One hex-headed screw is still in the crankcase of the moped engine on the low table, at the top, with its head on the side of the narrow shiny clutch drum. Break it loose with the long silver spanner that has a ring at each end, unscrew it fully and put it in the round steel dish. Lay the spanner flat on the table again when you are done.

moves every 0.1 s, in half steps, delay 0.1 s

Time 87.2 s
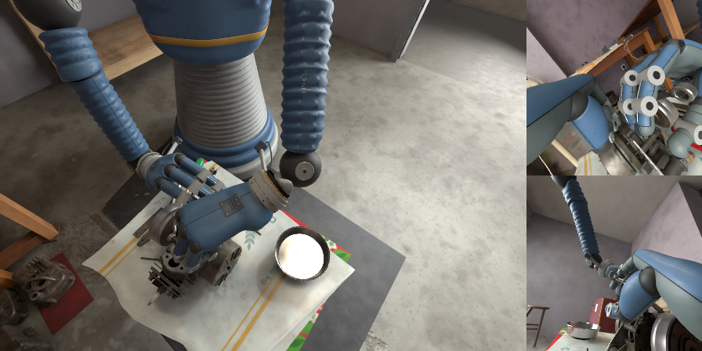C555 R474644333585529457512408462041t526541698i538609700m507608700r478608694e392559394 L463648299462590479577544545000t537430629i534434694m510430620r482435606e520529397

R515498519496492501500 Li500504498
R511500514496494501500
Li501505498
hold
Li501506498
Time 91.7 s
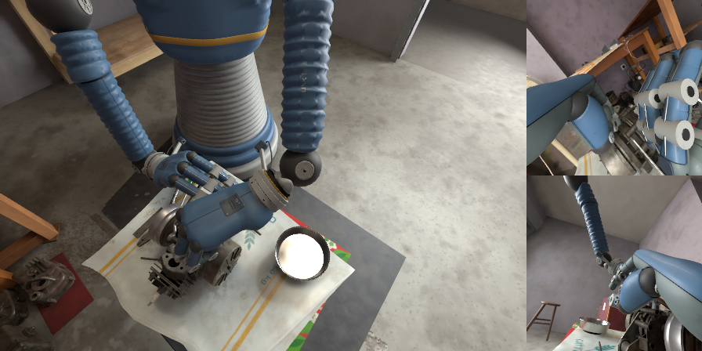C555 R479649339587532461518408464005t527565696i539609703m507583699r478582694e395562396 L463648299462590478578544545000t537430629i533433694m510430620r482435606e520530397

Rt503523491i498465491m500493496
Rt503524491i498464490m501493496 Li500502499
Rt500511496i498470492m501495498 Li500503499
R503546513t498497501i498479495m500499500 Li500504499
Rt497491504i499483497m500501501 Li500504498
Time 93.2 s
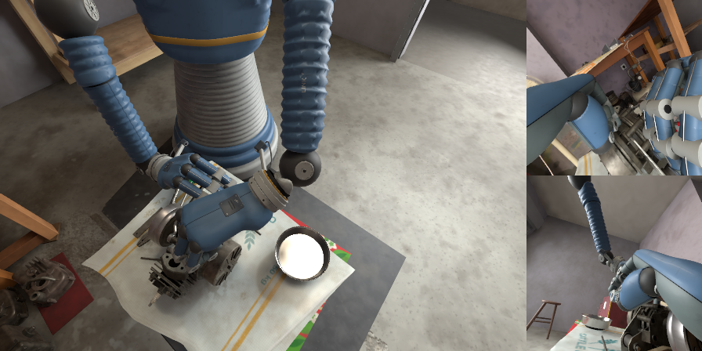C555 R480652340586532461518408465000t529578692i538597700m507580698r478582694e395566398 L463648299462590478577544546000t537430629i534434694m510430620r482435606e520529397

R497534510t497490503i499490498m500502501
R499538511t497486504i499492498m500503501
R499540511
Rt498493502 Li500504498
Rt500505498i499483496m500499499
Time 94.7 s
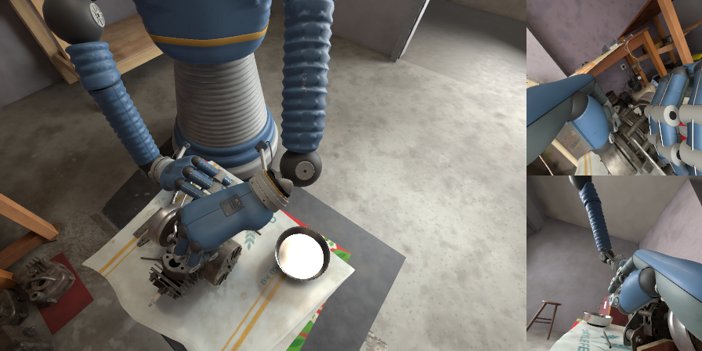C555 R481656341587531461517408464000t527565696i538596701m507583699r478582694e395570401 L463648299462590479578544545000t537430629i534434694m510430620r482435606e520529397

Rt502518494i499482495m501494498
Rt503526490i499478493m501492496 Li500501499
Rt502518493i499484494m501494497
Rt501511496i499489496m500497498 Li499500500
R498508501499500496500t500504499i499493498m500499500
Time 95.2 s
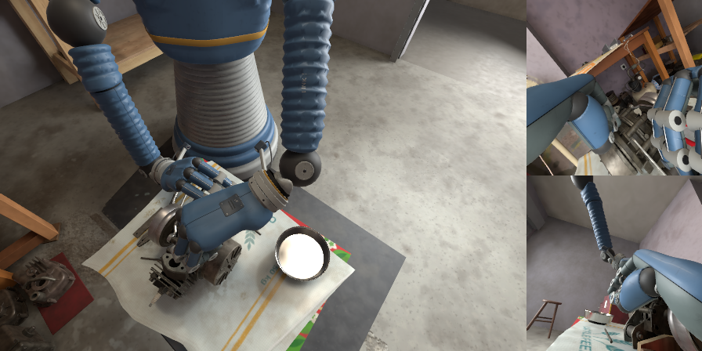C555 R480658341587531461517408465000t527573694i538589699m507580698r478582694e395573402 L463648299462590478577544546000t537430629i534434694m510430620r482435606e520529397

Rt499497500i500497499m500501500r500502500 Li499501500
Rt499491502i500501500m500503501r500499500
Rt499491502r500499500 Li499501499
R499504498i500501501 Li499500499
Rt501508498i500495499m500497499 Li499500500
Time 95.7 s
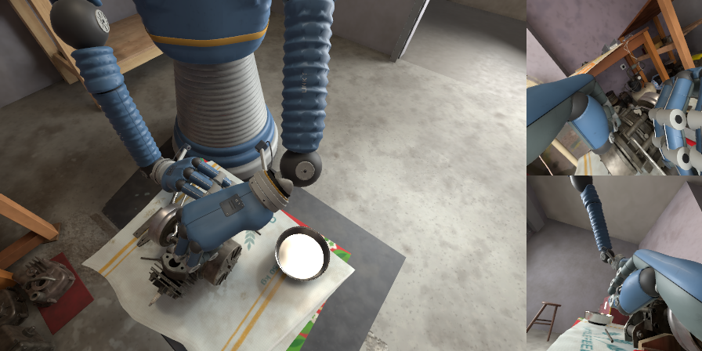C555 R480658342587529461516408465000t526563696i538590699m507583699r478582694e395575403 L463648299462590479578544545000t537430629i534434694m510430620r482435606e520529397

Rt503522493i499488496m501494498
Rt503526490i499485494m501493497
Rt502519492i499489495
Rt502513494i500492496m500497498
Rt501504497i500498498m500503499r500506500
Rt499485501i500511501m499518503r500510499
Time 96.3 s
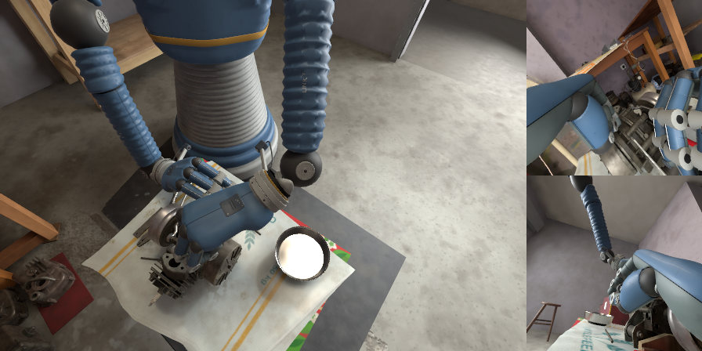C555 R480658342587529461515407465000t527570694i538588698m507580698r478582694e395575403 L463648299462590479578544545000t537430629i533433694m510430620r482435606e520529397

Rt498470503i501516501m499524502r500524500 Li499500500
Rt499470504i500520502m500520501
Rt500479503m501511500r500514500 Li499499500
Rt501489502i499505501r500505500
Rt501495501
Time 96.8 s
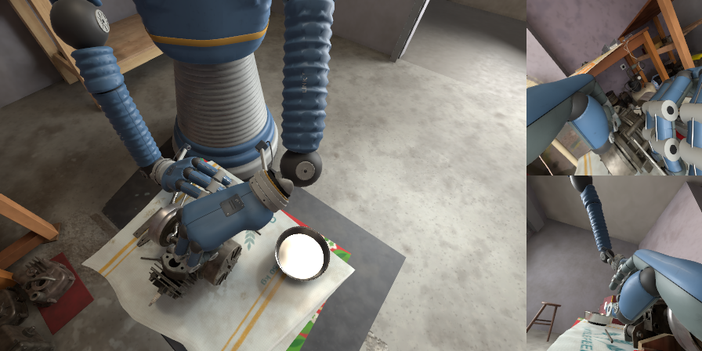C555 R480658342587529461515407465043t525538698i538608700m507606700r478607693e395575403 L463648299462590479578544545000t537430629i533433694m510430620r482435606e520529397

R499504498t501500500
R496496498498500501500t501503500
R490486497497500505500t501505500 Li499500500
R479478499492500506500t501506500i500499500
R467476500489500509500t500507500
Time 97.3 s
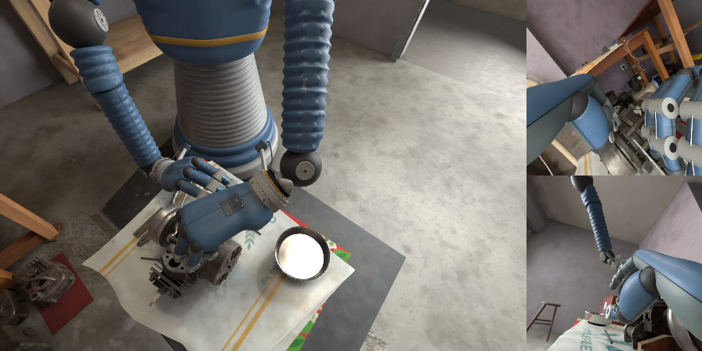C555 R480657342587530460516407466047t527536699i537609700m507608700r478609694e395573402 L463648299462590479577544545000t537430629i534433694m510430620r482435606e520529397

R453478501487498505500t500506500 Li499500500
R443480499487498503500t499502500i500494500m500496500r500497500 Li499501500
R435482492487496500500t499499499i500492499m500494499r500495500
R433484486488496497500i500492499m500494499r500495500
R435490475488496494500m500495500r500495500
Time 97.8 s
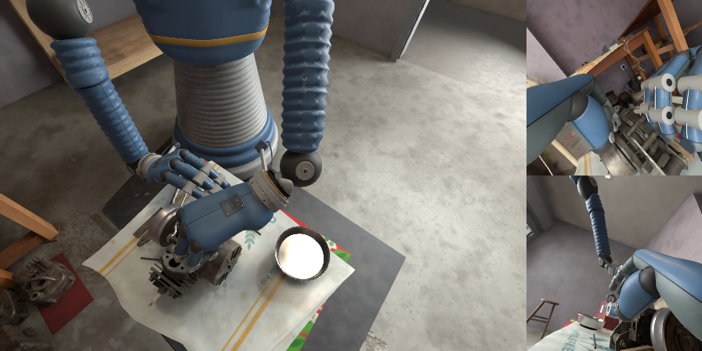C555 R471651342585530457520405474036t527541698i537603700m507604700r478606694e391566397 L463648299462590479578544545000t537430629i534433694m510430620r482435606e520529397

R438496467488498491500t500508499m500500499r500493500 Li499500500
R446502461489500493500t501519497i499493498m500498499
R458504462489500493500t502528493i499488496m500496498r500497500 Li499499500
R472506471t502525492i499487495m500494498 Li499498500
Rt502518494i500489497m500493498r500498500
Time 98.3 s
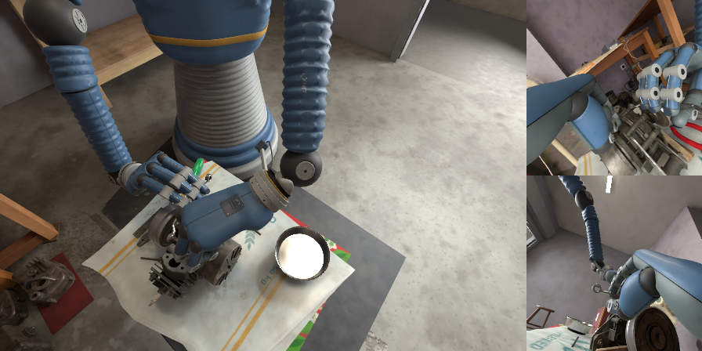C555 R459649336588522457516403483012t528558695i537592697m507599698r478598694e385572400 L463648299462590479578544545000t537430629i533433694m510430620r482435606e520529397

Rt501509498i500494499m500495499r500496500
Rt500503500i500496500m500498500r500496500
Rt498482506i500508503m500504503r500498500 Li499500500
Ri500504503m500501503r500495500
Ri500502502 Li499501500
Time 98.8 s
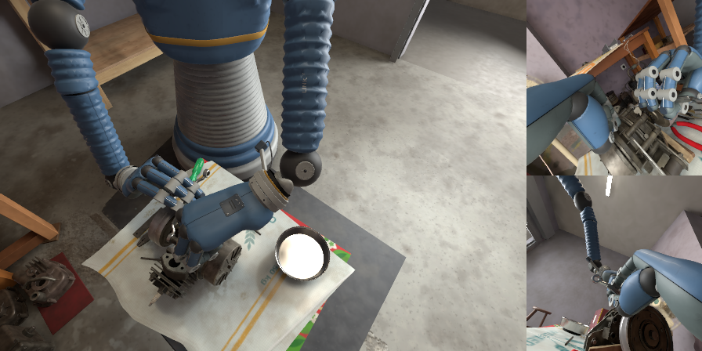C555 R457649334588521456515402484002t528563694i537588697m507594697r478593694e383575402 L463648299462590478577544545000t537430629i534433694m510430620r482435606e520529397

Ri500497501m500496501r500495500 Li500501500
Ri500495500m500496500r500495500 Li500502499
Ri500495500m500495500r500496500
Ri500495500m500495500
Rm500495500
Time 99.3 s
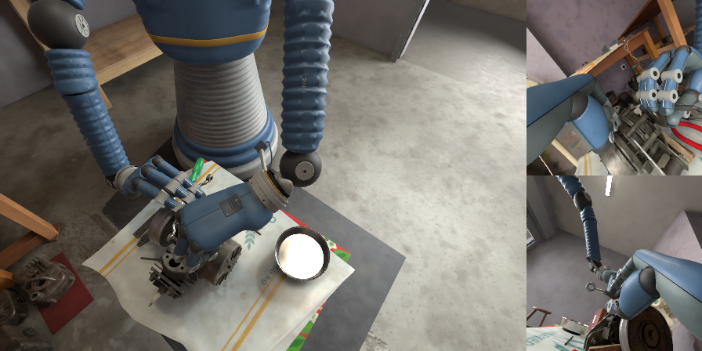C555 R457649334587521456515402484014t527549698i537587700m507590700r478586694e383575402 L463648299462590479577544545000t537430629i534434693m510430620r482435606e520529397

Rt500506499i500498499m500499499r500497500
Rt501517496i500493497m500498498 Li500502499
Rt502527492i500488495m500496497
Rt503527490i499486494m500494497 Li500503499
Rt502519493i499489495m500496498
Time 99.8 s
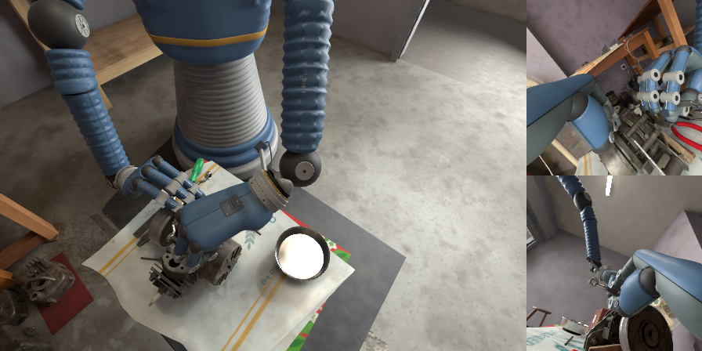C555 R457649334587521456515402484000t527561695i537580698m507584698r478582694e383575402 L463648299462590478577544545000t537430629i534434693m510430620r482435606e520529397

Rt503521493i499486495m500496499r500498500
hold
Rt503521493i499484494m500497500r500499500
Rt503522492i499483494m501497500
Rt503523491
